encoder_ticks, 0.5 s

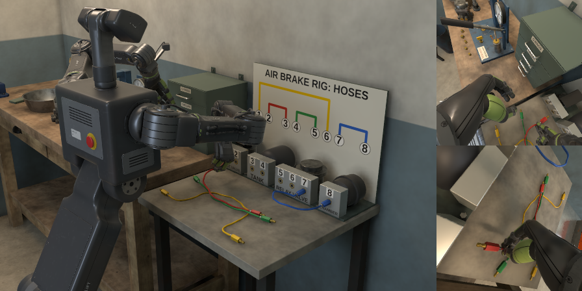R joints 77 10 -88 74 -94 95 -15, 474 12 65, -5 52 -85, -25 -84 -49, 0, tips 16 37 125, 25 50 126, 6 48 126, -10 43 56, -22 42 51. L joints 113 52 -90 135 -94 101 -5, 398 180 295, 41 -44 -80, -18 -90 40, 16, tips 15 -31 124, 23 -62 126, 6 -62 125, -10 -40 66, -21 -39 59. Torso joints 463. Base. Camera -742 -1230 816, 65 67 -36, 71 -70 -1
2926,2159,1044,2886,974,3134,1873,0,16,37,125,25,50,126,6,48,126,-10,43,56,-22,42,51,3338,2644,1027,3589,974,3193,1986,16,15,-31,124,23,-62,126,6,-62,125,-10,-40,66,-21,-39,59,463,0,0,2048

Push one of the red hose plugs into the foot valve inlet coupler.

2911,2151,1066,2839,982,3099,1928,0,23,89,92,14,25,111,3,24,108,-11,43,56,-21,41,52,3338,2644,1027,3590,974,3193,1986,16,15,-31,124,23,-62,125,7,-63,125,-10,-40,66,-21,-40,59,463,0,0,2048
